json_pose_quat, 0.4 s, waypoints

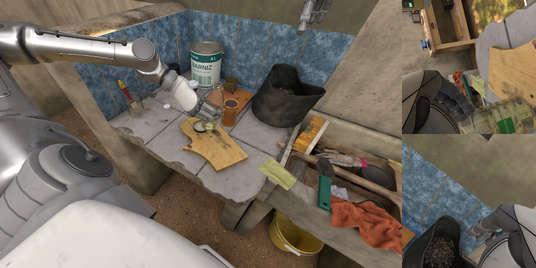R 659 108 384, 0 0 -100, 100 0 0, 104, tips 9 -10 133, 25 112 135, 7 113 135, -11 113 131. L 492 266 146, 74 -40 -54, 54 83 14, 48, tips 13 -19 134, 25 -84 136, 6 -84 135, -11 -83 132. Camera 120 48 496, 55 38 -74, 57 -82 0
{"right": {"position": [0.659, 0.108, 0.384], "rotation": [0.000, -0.707, -0.707, 0.002], "gripper": 0.104, "thumb": [0.009, -0.010, 0.133], "index": [0.025, 0.112, 0.135], "middle": [0.007, 0.113, 0.135], "ring": [-0.011, 0.113, 0.131]}, "left": {"position": [0.492, 0.266, 0.146], "rotation": [0.474, 0.282, 0.830, -0.078], "gripper": 0.048, "thumb": [0.013, -0.019, 0.134], "index": [0.025, -0.084, 0.136], "middle": [0.006, -0.084, 0.135], "ring": [-0.011, -0.083, 0.132]}}

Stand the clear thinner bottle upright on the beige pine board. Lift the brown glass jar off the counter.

{"right": {"rotation": [0.000, -0.707, -0.707, 0.001]}, "left": {"position": [0.466, 0.236, 0.121], "rotation": [0.485, 0.270, 0.816, -0.161], "gripper": 0.034, "thumb": [0.015, -0.042, 0.129], "index": [0.023, -0.069, 0.133], "middle": [0.006, -0.077, 0.134], "ring": [-0.011, -0.079, 0.130]}}
